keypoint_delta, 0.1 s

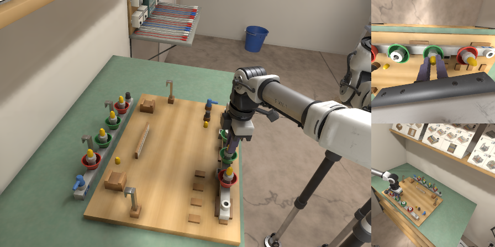R 180 541 557, -1 100 0, 12 0 -99, 15. Base. Camera 652, 6 64 77, 100 -9 0

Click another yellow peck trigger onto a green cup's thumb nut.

R499512500503500493501500507 B500500500
